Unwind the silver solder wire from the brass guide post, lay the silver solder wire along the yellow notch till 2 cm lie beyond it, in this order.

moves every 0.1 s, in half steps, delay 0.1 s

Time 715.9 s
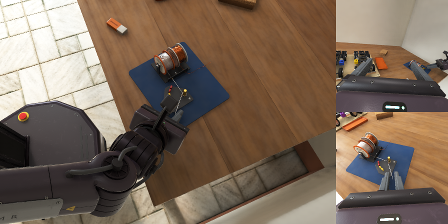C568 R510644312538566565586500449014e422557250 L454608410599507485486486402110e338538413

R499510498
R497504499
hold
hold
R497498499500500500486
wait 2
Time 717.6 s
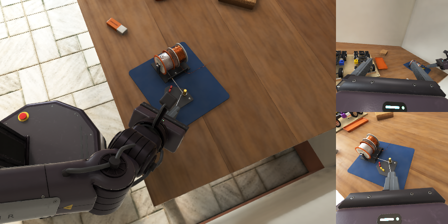C568 R510642312538566565586500449000e421558250 L454608410599507484486486402110e338538413

hold
R489492509502502499500
R477486522503504501500
R469484534502504499500e460514514
R470484540500506500500
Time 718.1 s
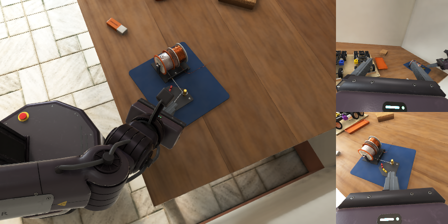C568 R508641315539566565585501448000e418559250 L454608410599507484486486402110e338538413

R478488547500506500500
R490490551500506500500
R507492549500506500500
R522492547502508499500
R533494540500508500500
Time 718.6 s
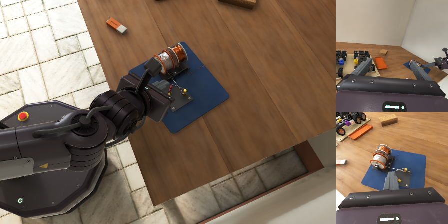C568 R504638328542566562582501443000e412561256 L454608411599507485486486402110e338538413

R539496533500508500500
R544496528500508500500
R547498525500508500500
R549500517500508500500
R552502507500508500500
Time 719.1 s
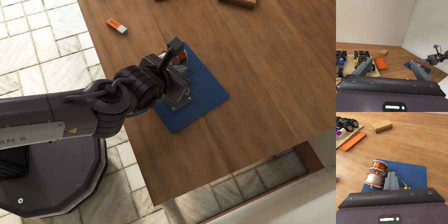C568 R516637338547565559578501437000e421559266 L454608411599507485486486402110e338538413

R551502492500508500500
R549502478499508498500
R542502468499506498500
R535502460500506500500
R528502450500506500500
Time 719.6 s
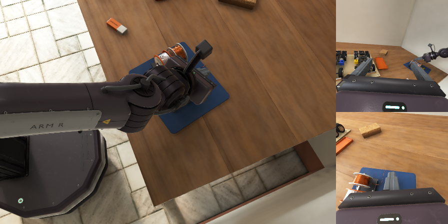C568 R530639335551566555573500432000e434553272 L454608411599507485486486402110e338538413

R519500445500504500500
R507500444500504500500
R499500444500506500500
R487500442500506500500
R480498446502504499500
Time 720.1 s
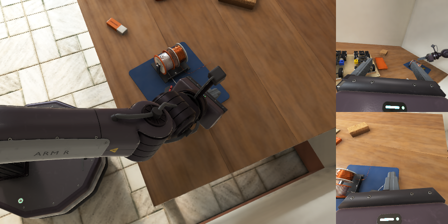C568 R534640321554566552570500428000e435553266 L454608410599507484486486402110e338538413

R470498452
R463496457500502500500
R456496465498500501500
R453494473497498503500
R450492477497494503500
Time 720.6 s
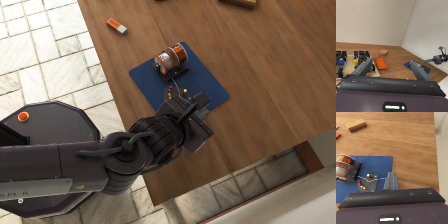C568 R526639309555566551568500427000e422558256 L454608410599507484486486402110e338538413

R448490482497492503500
R448492486497490503500
R450492492497488503500
R455492494496486502500
R463494495498486501500
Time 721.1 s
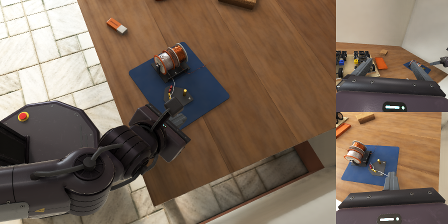C568 R512637304548570553574501432000e411560248 L454608410599507484486486402110e338538413

R472496491498490501500
R477496488499494503500
R486496489501496502500
R493498490500496500516
hold
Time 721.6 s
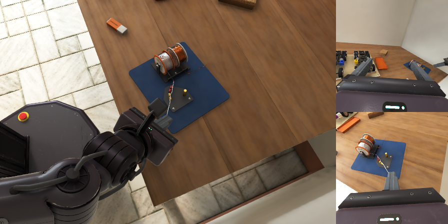C568 R505636303543571556579501439000e407559243 L454608410599507485486486402110e338538413

R498498495
hold
hold
hold
R498500501500498500500
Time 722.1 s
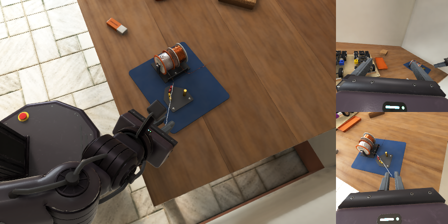C568 R504636302542571556580500440016e407559242 L454608410599507484486486402110e338538413

R501504513496490502500
R503508525494480505500
R505510535492472506500
R506512541489470505500
R505512546489474505500
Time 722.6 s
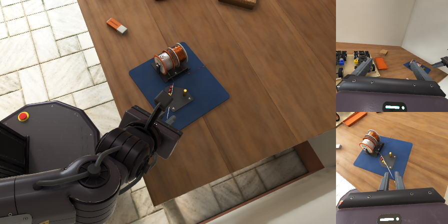C568 R505638307532575558587501451016e416558244 L454608410599507485486486402110e338538413

R504514548491480504500
R504514547493488503500
R505512544495496502500
R504508533
R503504521497500499500
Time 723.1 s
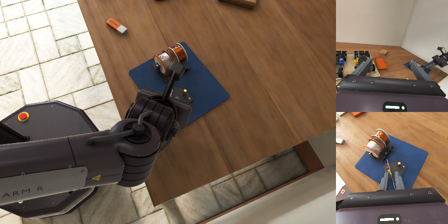C568 R507642320520580556594501465016e429555254 L454608410599507485486486402110e338538413

R501502508
R498500501
hold
hold
R498498496500500500484
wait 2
